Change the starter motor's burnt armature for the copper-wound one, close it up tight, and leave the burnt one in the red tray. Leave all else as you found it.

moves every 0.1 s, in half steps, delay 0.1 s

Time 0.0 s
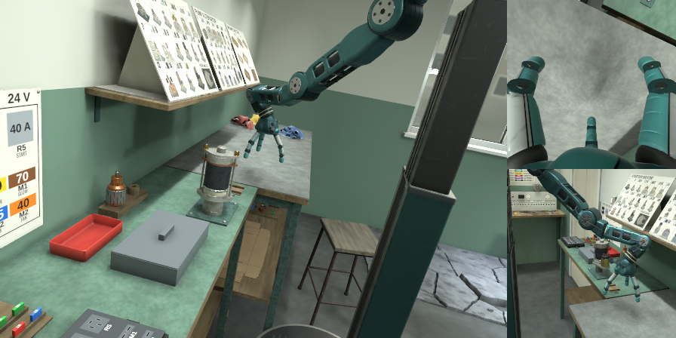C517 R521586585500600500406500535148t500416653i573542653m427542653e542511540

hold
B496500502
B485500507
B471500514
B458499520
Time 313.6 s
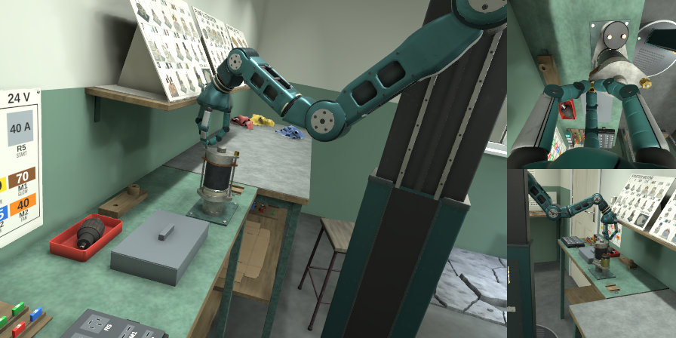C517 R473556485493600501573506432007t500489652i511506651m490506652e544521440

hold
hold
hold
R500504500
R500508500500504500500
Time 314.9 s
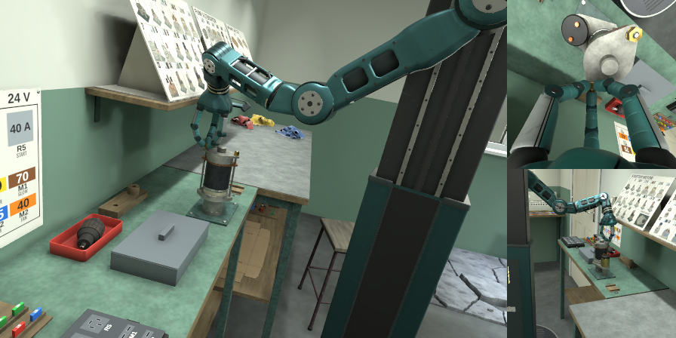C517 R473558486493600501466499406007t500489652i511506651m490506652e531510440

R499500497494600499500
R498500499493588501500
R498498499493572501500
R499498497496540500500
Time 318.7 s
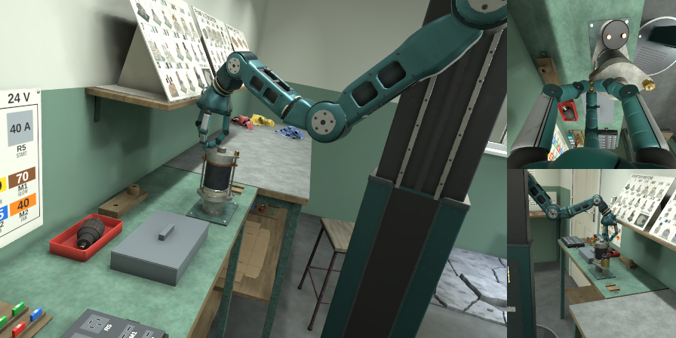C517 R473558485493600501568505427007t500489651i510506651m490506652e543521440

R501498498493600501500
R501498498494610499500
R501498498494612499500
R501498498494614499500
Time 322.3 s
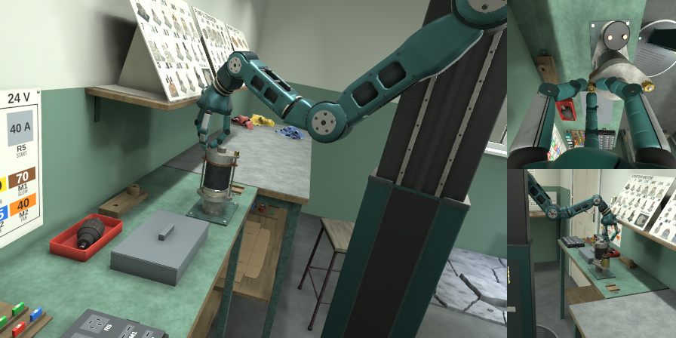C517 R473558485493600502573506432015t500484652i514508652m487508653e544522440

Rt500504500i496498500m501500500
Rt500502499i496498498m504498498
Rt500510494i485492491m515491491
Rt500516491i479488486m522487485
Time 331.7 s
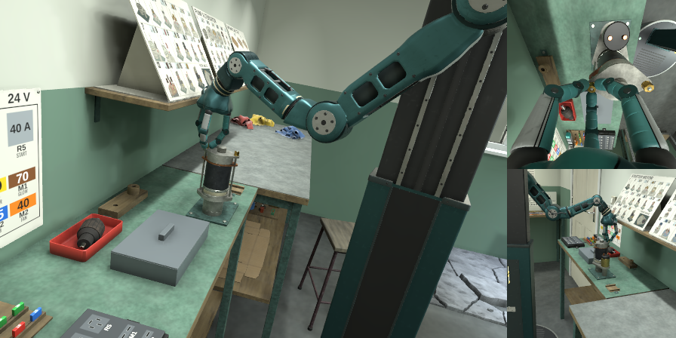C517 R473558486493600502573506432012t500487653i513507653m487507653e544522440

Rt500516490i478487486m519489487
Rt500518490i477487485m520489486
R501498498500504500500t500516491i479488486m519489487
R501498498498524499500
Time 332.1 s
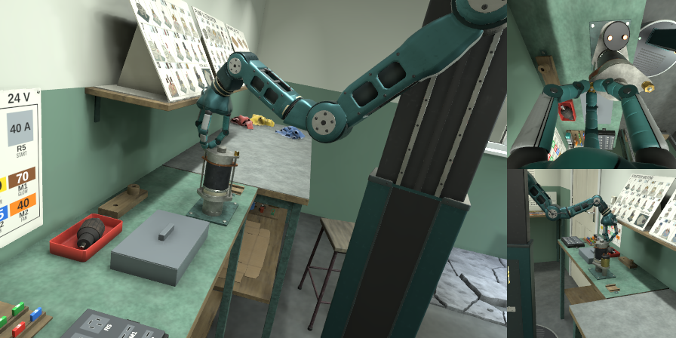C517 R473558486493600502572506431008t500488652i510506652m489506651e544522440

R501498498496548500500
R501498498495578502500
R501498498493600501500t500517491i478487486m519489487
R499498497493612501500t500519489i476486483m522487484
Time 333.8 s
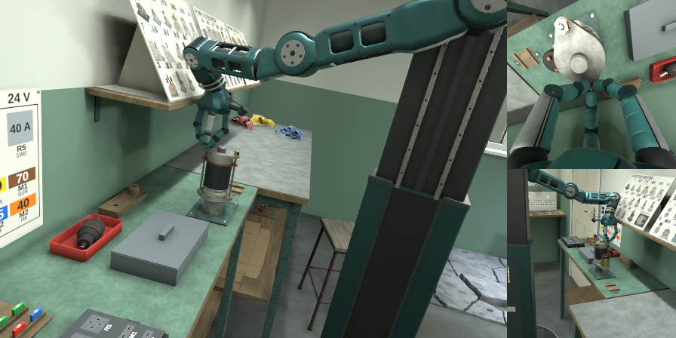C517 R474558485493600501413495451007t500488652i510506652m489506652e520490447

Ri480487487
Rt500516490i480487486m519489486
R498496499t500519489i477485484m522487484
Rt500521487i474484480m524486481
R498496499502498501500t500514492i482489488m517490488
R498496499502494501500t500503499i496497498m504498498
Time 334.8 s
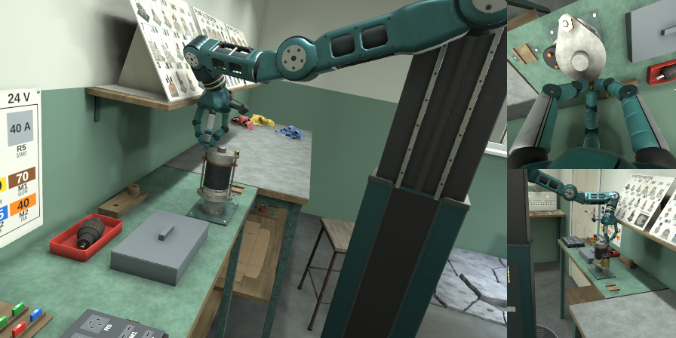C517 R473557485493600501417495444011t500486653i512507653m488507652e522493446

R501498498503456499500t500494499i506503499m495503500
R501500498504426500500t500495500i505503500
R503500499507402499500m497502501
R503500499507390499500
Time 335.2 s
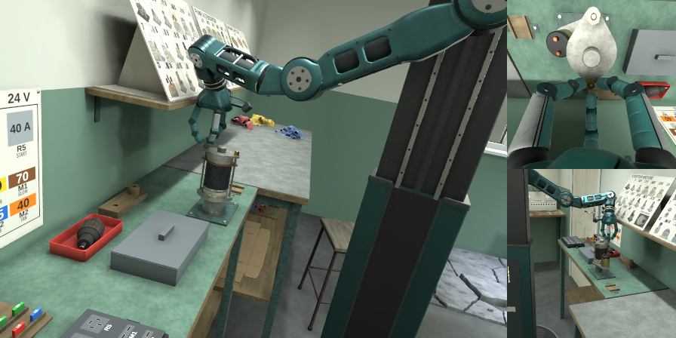C517 R473556485493600501455498411022t500481652i517510652m484509652e528507441

R503500499507388499500t500499501
R502500501509388499500
R502502501509388499500
R502506501509390499500
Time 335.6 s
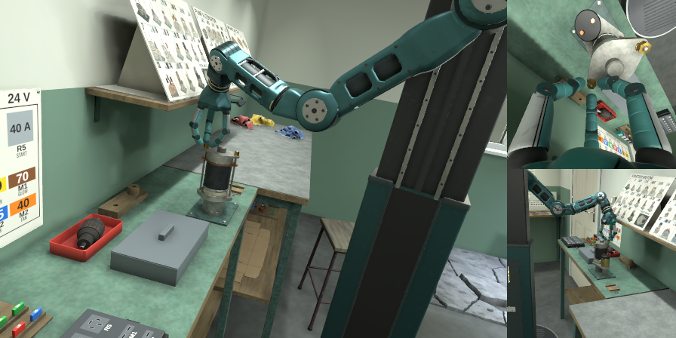C517 R473556485493600501526503403023t500480653i517510652m483510653e537516439

R502510501506402501500
R502506501504444502500
R502502501502482501500
hold
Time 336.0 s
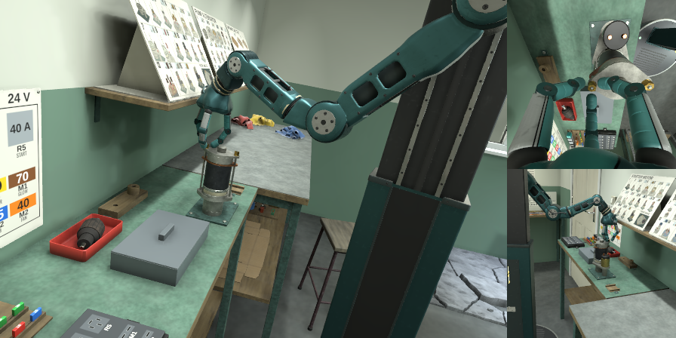C517 R473557485493600502573507432023t500480653i517510652m483510653e544522440

hold
R500500500
hold
R502502501
hold
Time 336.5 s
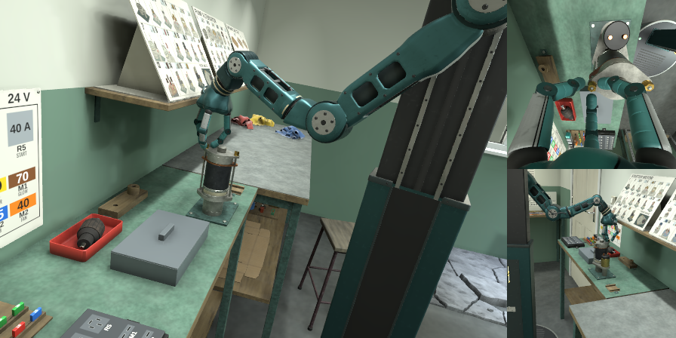C517 R473558485493600502573507432023t500480653i517510652m483510653e544522440

hold
hold
Rt500505500i497498501m504498500
Rt500506500m505497500
Rt500506500i496498500
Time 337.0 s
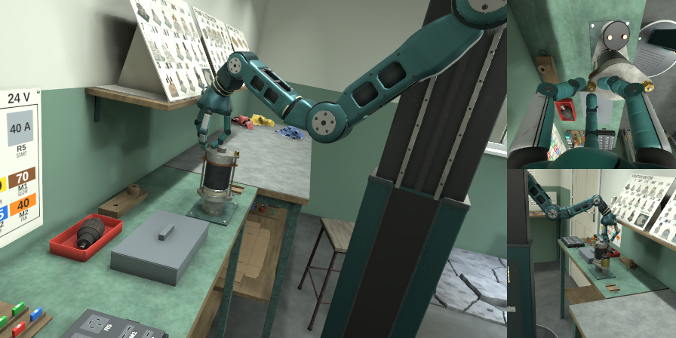C517 R473558485493600502573506432018t500483653i516509653m485509653e544522440

Rt500506500i495497500m505497500
Rt500504500i495497500m505497500
Rt500500499i495497499m501499499
Rt500508496i492495495m508495495
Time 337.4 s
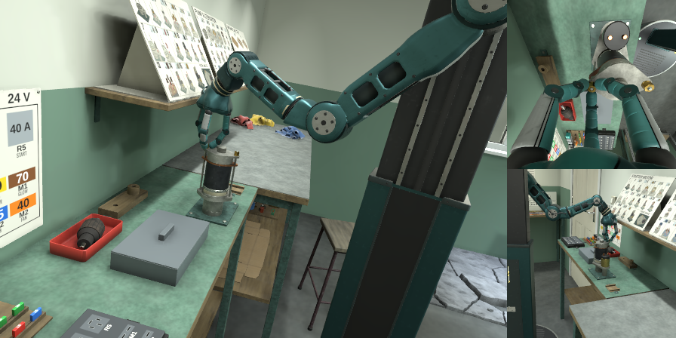C517 R473558485493600502573506432011t500486654i513507654m488507654e544522440

Rt500517491i482489487m519489487
Rt500520490i479488486m521487486
Ri481489487
R501500498498506499500t500517491
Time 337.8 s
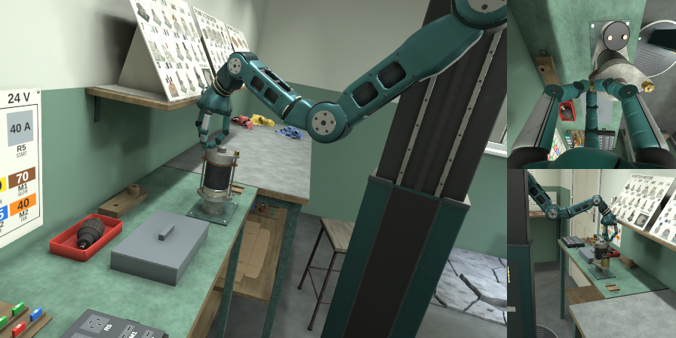C517 R473558485493600502573506432007t500488652i511506652m490506652e544522440

R501500498497528501500
R501500498496556500500
R501500498494584499500t500519489i479488485m522487485
R501500498494604499500t500521487i476486482m524486482
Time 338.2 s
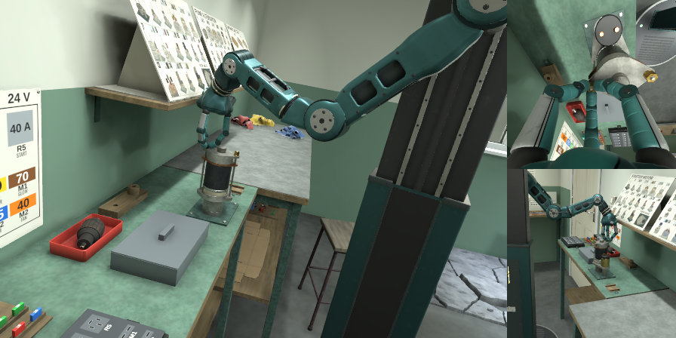C517 R473558485493600501551504414007t500488652i511506652m490506652e542521439

R501500498493612501500t500523486i474485480m527484479
R501498498493612501500m527484479
R499498497494614499500m527484479
R499498497492610499500m527484479
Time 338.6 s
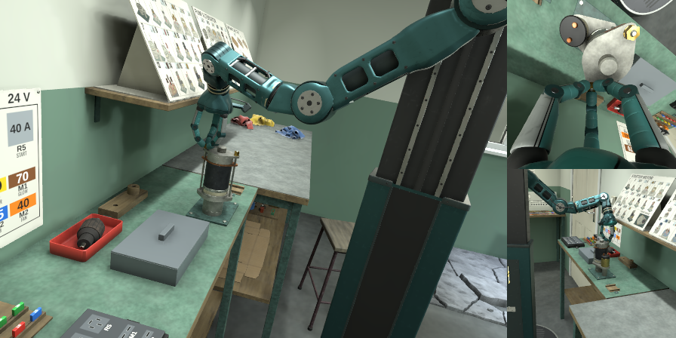C517 R473558486492600501472499404007t500489652i510506652m490506652e533513439

R501498498494596499500
R498498499494586499500
R501498498496566500500
R501498498497534501500
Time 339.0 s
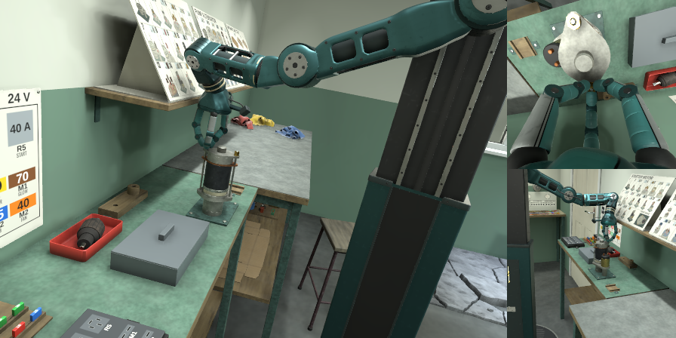C517 R473558486494600502417496444007t500489652i510506652m490506652e523496445

Rt500521487i476486482m525485481
Rt500516491i482489488m519488487
Rm519488487
R501498498500498500500t500509496i489494494m511493494
R501498498500492500500t500501499i499499499m501499499
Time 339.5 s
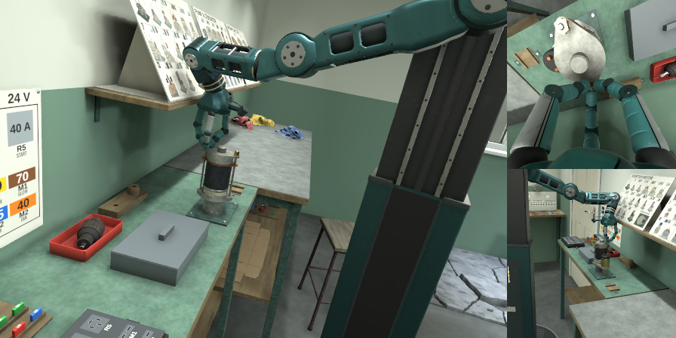C517 R474558485493600502413495451007t500489652i511506652m489506652e521491447

R501496498500490500500t500499500i501500500m500500499
R501496498500492500500t500499499m499500499
R500494500500486500500t500499499i501501499m499500499
R500494500502472501500t500498500i502501500m499501500
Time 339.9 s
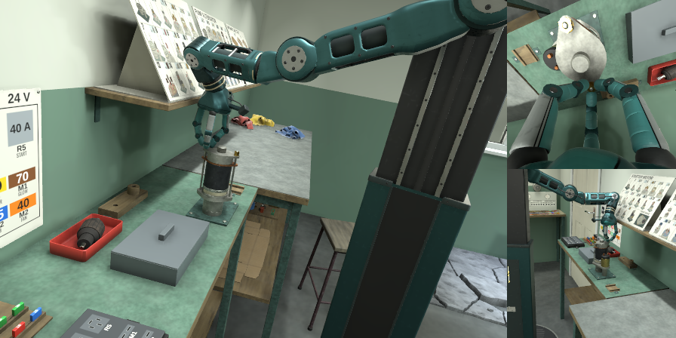C517 R474558485493600501416495447011t500486653i512507652m487507652e521493446

R500496500504450500500t500494500i505503500m495503500
R498498499504420500500
R501500498507398499500
R503500499509388499500
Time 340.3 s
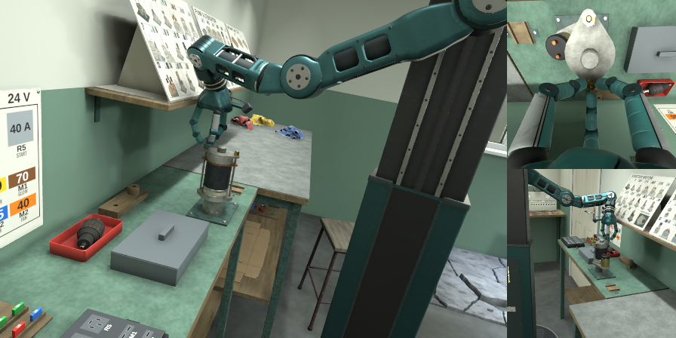C517 R473557485493600501441496419020t500481652i515509652m484509652e526503442

R503500499509388499500
R502500501509388499500
R502504501507388499500i501500500
R502508501507388499500
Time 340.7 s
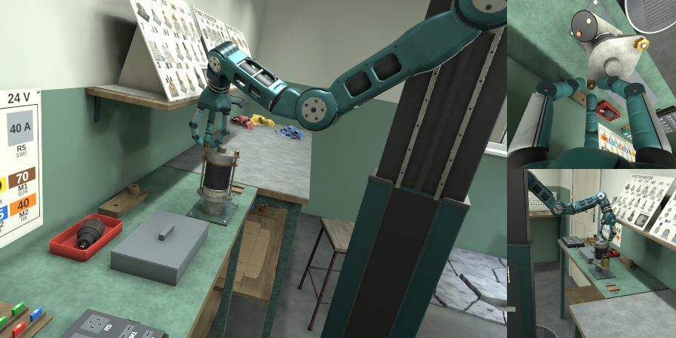C517 R473557485493600501530503405023t500480652i517510652m482510652e540519439

R501508503506410501500
R501504503504452502500
R500502500
hold
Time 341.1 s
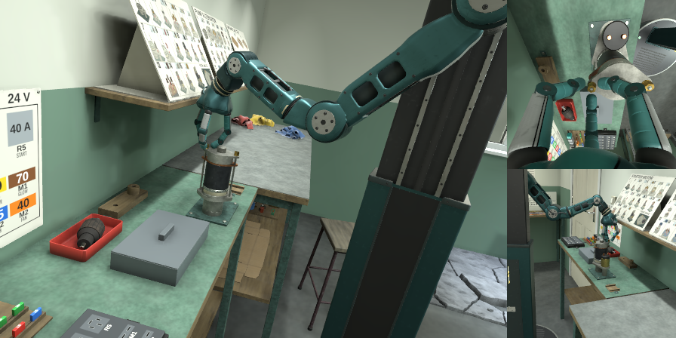C517 R473558486493600502573506432024t500480652i517510652m482510652e544522440

hold
hold
Rt500501500i499499500m501499500
Rt500504500i496498500m504498500
hold
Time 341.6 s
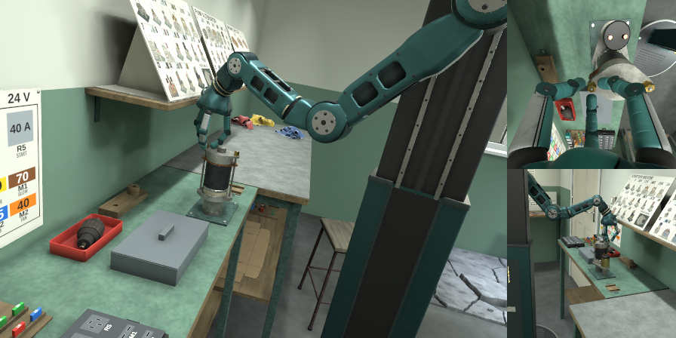C517 R473558485493600501573506432023t500480652i517510652m483510652e544522440

Rt500504500i496498500m504498500
Rt500504500i496498500m504498500
Rt500504500i496498500m504498500
Rt500504500i501500500m504498500
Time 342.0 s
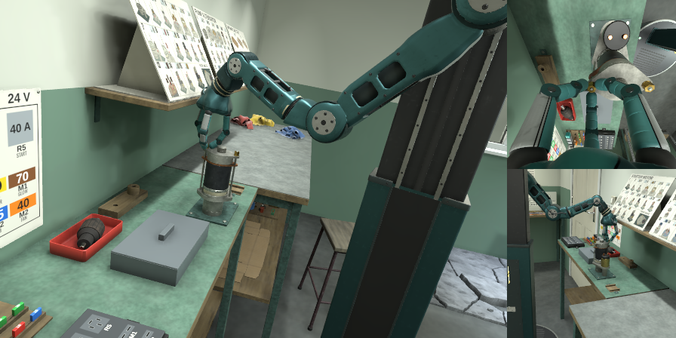C517 R473558485493600501573506432013t500485652i513508653m487507652e544522440

Rt500502499i496498498m503498498
Rt500511494i485492491m514492491
Rt500516491i478487486m520488486
R502500501500502500500
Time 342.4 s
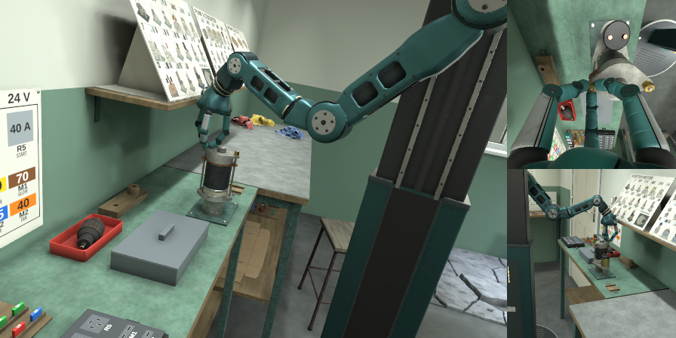C517 R473558485493600501573506432009t500487652i512507652m489506652e544522440

R500498500500522500500i481489488
R501498498497546501500
R501498498495576502500
R500498500493600501500t500516491i480488487m519489487
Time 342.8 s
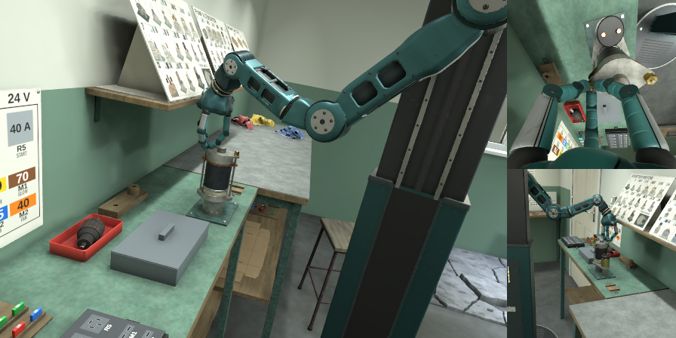C517 R473558485493600501555505417008t500488652i511506651m490506651e543521439

R501498498492610499500t500518489i478487484m522487484
R501498498494612499500t500520488i475486482m524486482
R501498498493612501500t500521487i474485481m525485481
R501498498493612501500
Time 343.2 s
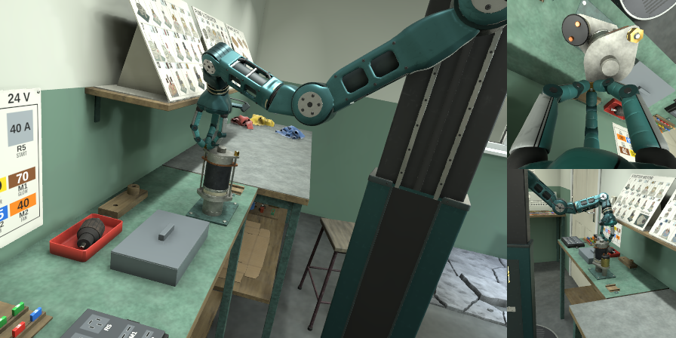C517 R473558485493600501468499405007t500488651i510506651m490506651e531510440

R501498498494602499500
R500498500494588499500
R500496500495574502500
R501496498497544501500
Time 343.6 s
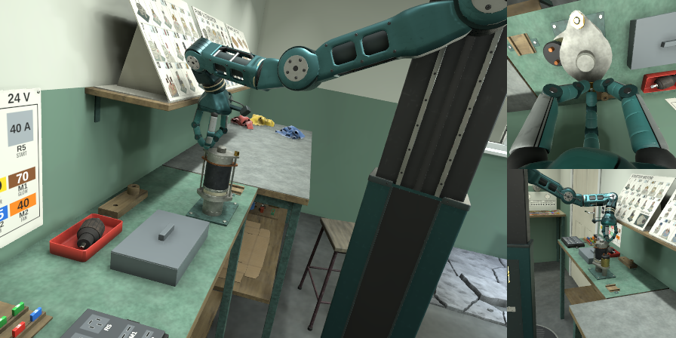C517 R473559485493600502416495446007t500488651i510506651m490506651e522493446

Rt500517490i478487484m522487484
Rt500514492i482489488m518489488
hold
Rt500510495i487492492m513492492
R501498498500494500500t500503499i496498498m504497498
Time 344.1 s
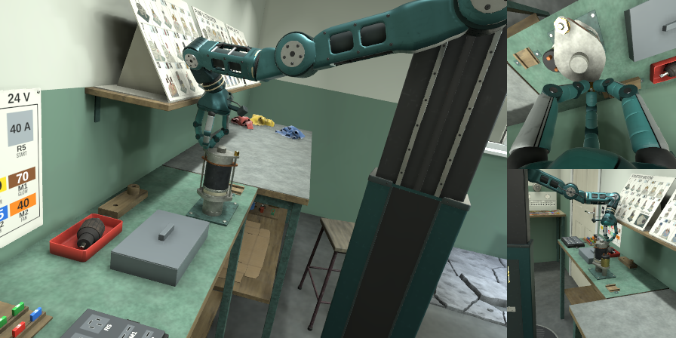C517 R473558485494600502413495451007t500488651i510506652m489506652e520491447

R501496498500490500500t500499500i501500500m500500499
R501496498500490500500m499501500
R500494500500490500500t500499499i501501499m499501499
R500494500502478501500t500498499i502501499m499501499
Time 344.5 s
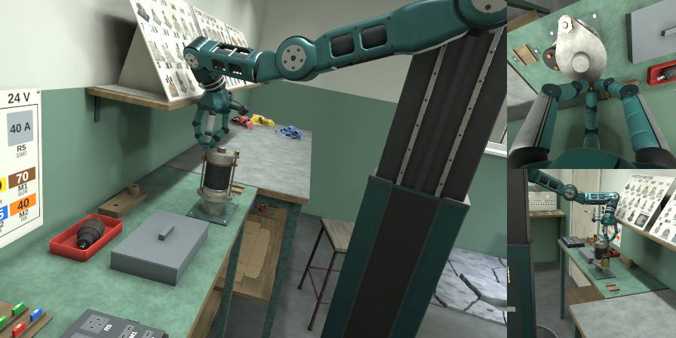C517 R473558485494600501416495446011t500486652i512507652m487507652e521493446

R500496500504458500500t500495500i505503500m496502500
R501500498504428500500
R501498498507402499500t500496501i504502501m496502501
R503500499509390499500
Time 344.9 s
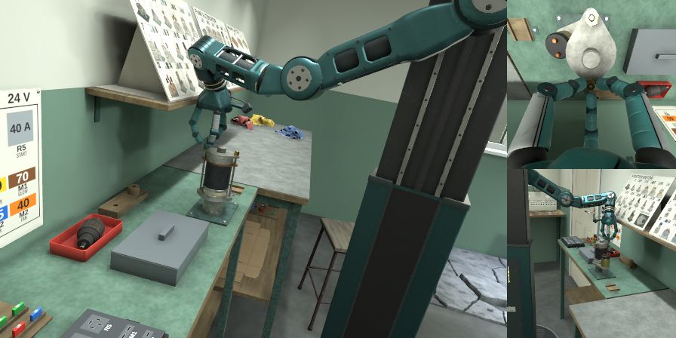C517 R473557485493600501444497417020t500481652i516509652m484509652e526502443

R503500499509388499500
R502500501507388499500
R502502501507388499500
R501506503509390499500
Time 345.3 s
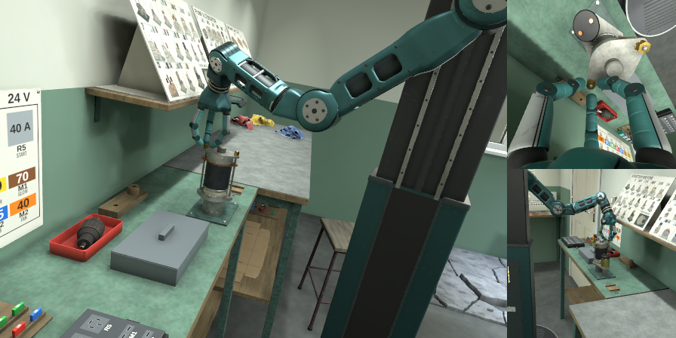C517 R473557485494600501524502403023t500480652i517510652m483510652e537516439

R501510503508400501500
R502506501504440502500
R502502501502478501500
hold
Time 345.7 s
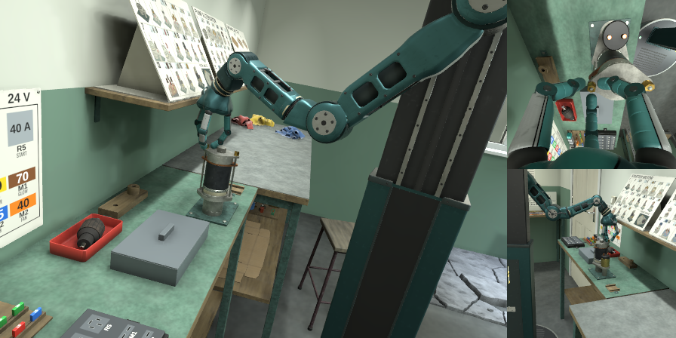C517 R473558485493600502573507432023t500480652i517510652m483510652e544522440

hold
Rt500503500i498499500m502499500
Rt500504500i496498500m504498500
Rt500504500
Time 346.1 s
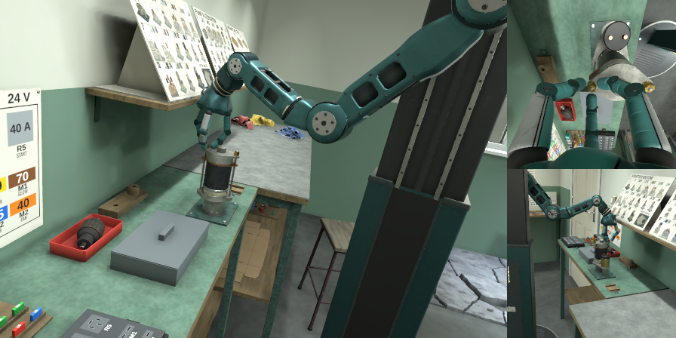C517 R473558485493600502573507432019t500482652i516509652m484509652e544522440

Rt500504500i496498500m504498500
Rt500504500i496498500m504498500
Rt500504500i496498500m504498500
Rt500501500i499500500m501500500
Rt500509495i488493493m512493493
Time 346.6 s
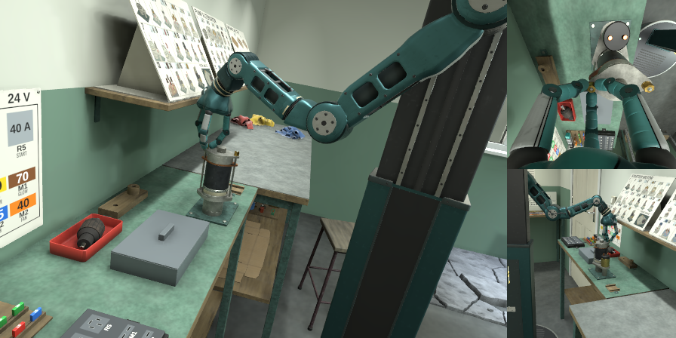C517 R473558485493600502573507432012t500486653i512507653m488507653e544522440

Rt500517489i478487484m522487484
Rt500522486i472484478m528484478
R500498500498506499500i474485480m526485480
R501498498497526501500t500520488
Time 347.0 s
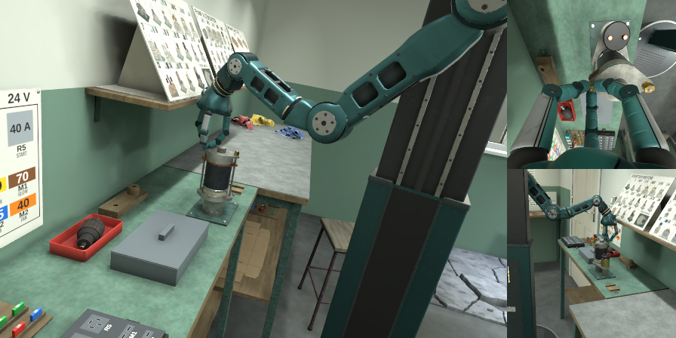C517 R473558485493600502573506432007t500488651i510506651m490506651e544522440

R501498498497552501500
R501498498496582500500
R501498498493602501500
R501498498493612501500
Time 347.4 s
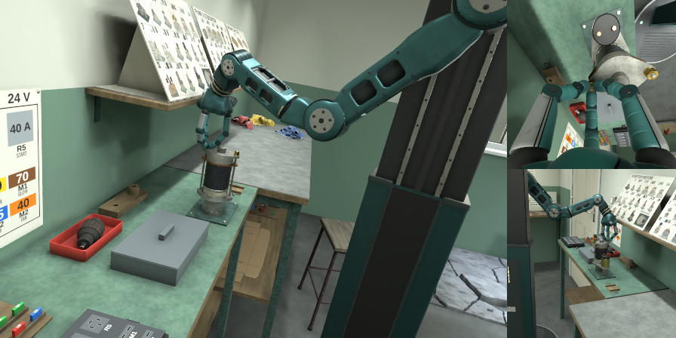C517 R473558485493600501535504406007t500488651i510506651m490506651e539518438

R499498497491612501500
R499498497491612501500
R500498500494610499500
R500498500494600499500
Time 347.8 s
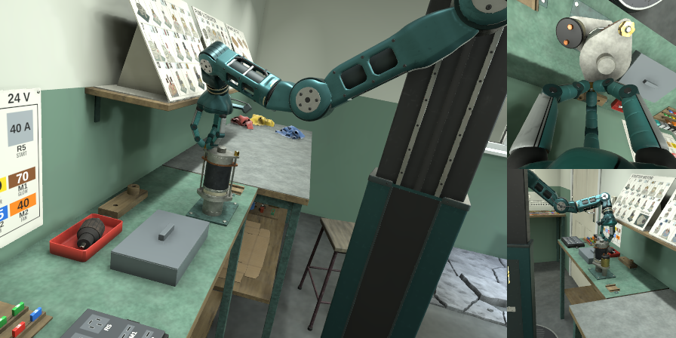C517 R473559485492600501464498407007t500488651i510506651m490506651e531510440

R498498499494586499500
R500496500496568500500
R500496500497538501500
hold
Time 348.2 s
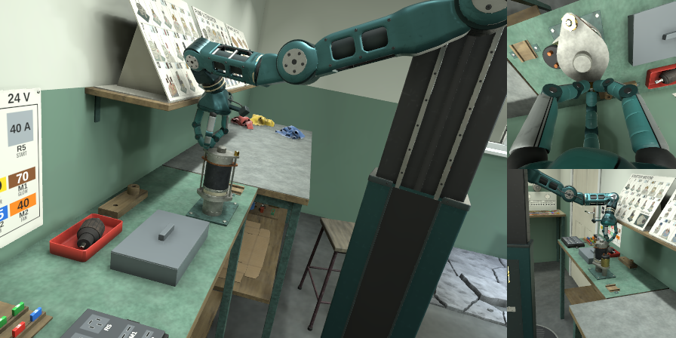C517 R473559485493600502414495450007t500488651i510506651m490506651e521491447

hold
hold
hold
hold
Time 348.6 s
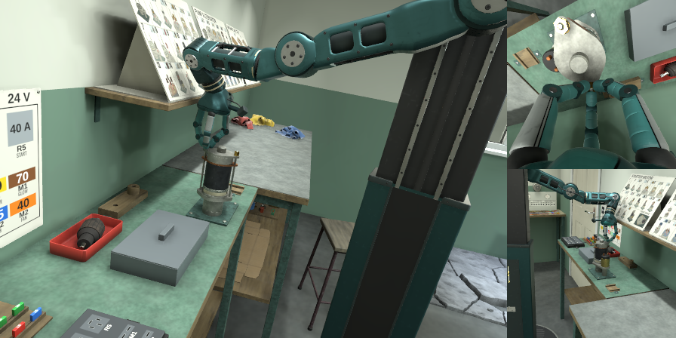C517 R473559485493600502413495451007t500488651i510506651m490506651e520491447

R498494499
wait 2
R500494500500494500500t500512494i484491490m516490490
R501494498500490500500t500502499i497498499m503498499
R501492498500490500500t500499500i501500500m499500500
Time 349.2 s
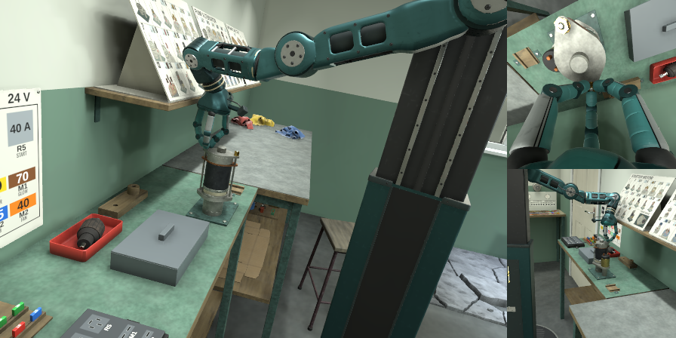C517 R473558485494600501414495450007t500488651i510506651m490506651e521491447

R500492500500490500500t500499499i501501499m499501499
R500492500502480501500t500499499i501501499m499501499
R501496498503462499500t500498500i502501500m497502500
R501500498504430500500t500495501i505503501m495503501
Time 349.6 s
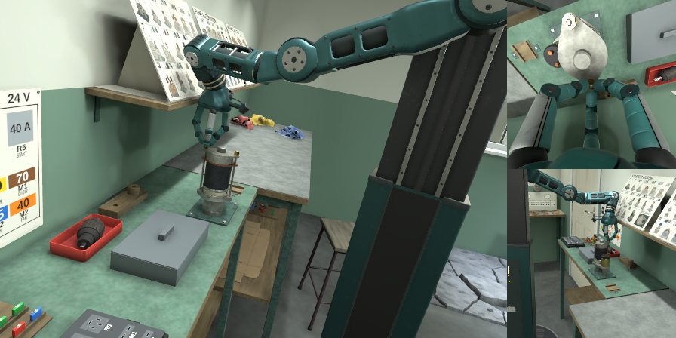C517 R473556485493600501422495438011t500486651i512507651m488507651e523497444

R500502500507404499500t500495501i505503501m495503501
R503502499509392499500t500496501
R503500499507388499500t500497501
R504500500507388499500i502501500
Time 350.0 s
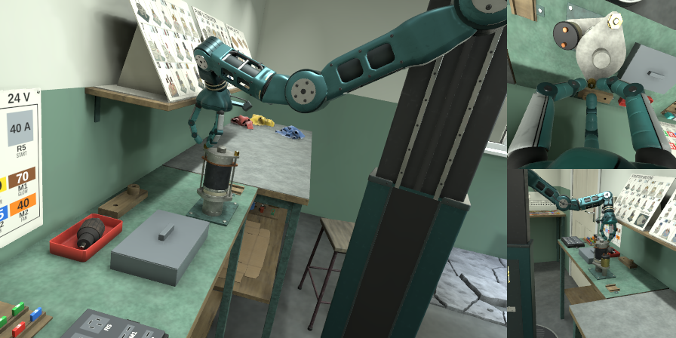C517 R473556485493600501480500402022t500481652i517510652m483510652e533513439

R502502501509388499500
R502506501509388499500
R502510501507396499500m499500500
R502506501504436502500
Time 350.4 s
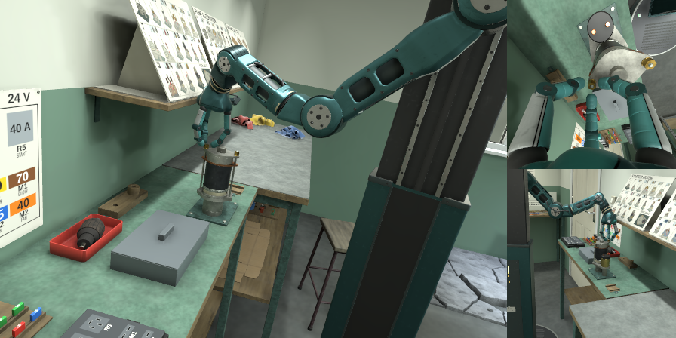C517 R473557485494600502559505419024t500480653i518510652m483510652e543521439

R500502500501476503500
R500502500
hold
Rt500503500i499499500m502499500
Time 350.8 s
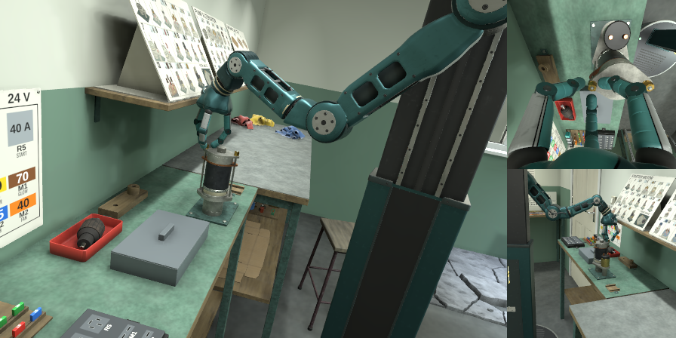C517 R473558485493600502573507432025t500479653i518510652m482510652e544522440

Rt500505500i497498500m504498500
Rt500505500
Rt500505500i497498500m504498500
Rt500505500i497498500m504498500
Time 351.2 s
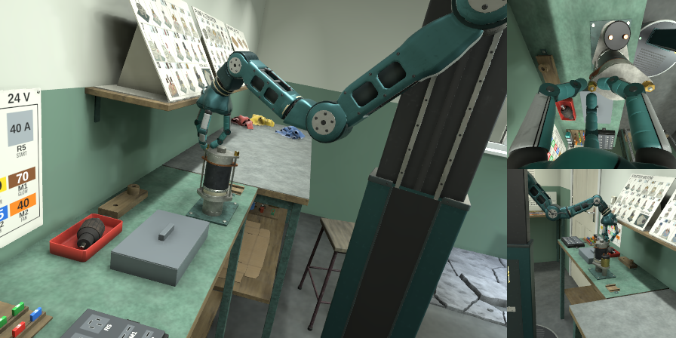C517 R473558485493600501573506432017t500484653i516509652m485508652e544522440

Rt500505500i497498500m504498500
Rt500500499i496498500m504498500
Rt500502499i500500501m501500500
Rt500510495i490494494m511494493
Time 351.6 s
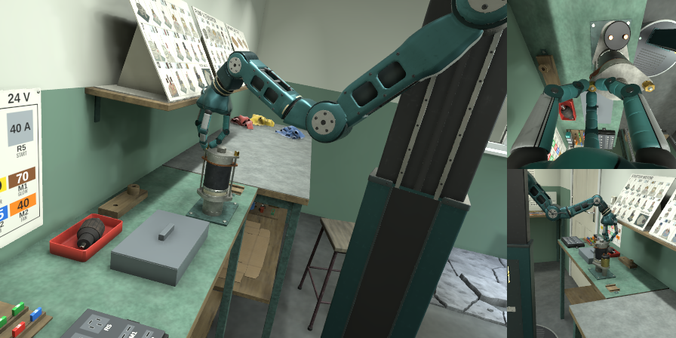C517 R473558485493600501573506432012t500486653i513508653m488507653e544522440

Rt500519491i480488487m521488486
R500500500500504500500t500521488i476486482m524486482
R503500499498524499500
R503500499496550498500t500515492i482489488m519489488
